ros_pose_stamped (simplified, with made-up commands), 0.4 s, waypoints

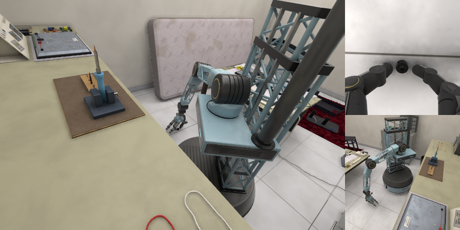R 201 -634 27, 3 2 -100, 79 61 4, 36, tips 0 -30 176, 30 125 157, 0 29 178, -30 125 157. Camera 323 682 1209, -3 -79 -61, -99 -5 10
pose: {position: {x: 0.2013, y: -0.6338, z: 0.0274}, orientation: {x: 0.440, y: 0.898, z: 0.016, w: 0.010}}
gripper: {position: 0.0360}
thumb: {thumb_x: 0.0000, thumb_y: -0.0304, thumb_z: 0.1757}
index: {index_x: 0.0303, index_y: 0.1248, index_z: 0.1567}
middle: {middle_x: 0.0000, middle_y: 0.0289, middle_z: 0.1779}
ring: {ring_x: -0.0303, ring_y: 0.1247, ring_z: 0.1566}

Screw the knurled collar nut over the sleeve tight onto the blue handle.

pose: {position: {x: 0.2012, y: -0.6340, z: 0.0241}, orientation: {x: 0.440, y: 0.898, z: 0.015, w: 0.011}}
gripper: {position: 0.0260}
thumb: {thumb_x: 0.0000, thumb_y: -0.0254, thumb_z: 0.1757}
index: {index_x: 0.0303, index_y: 0.1247, index_z: 0.1573}
middle: {middle_x: 0.0000, middle_y: 0.0238, middle_z: 0.1779}
ring: {ring_x: -0.0303, ring_y: 0.1248, ring_z: 0.1566}
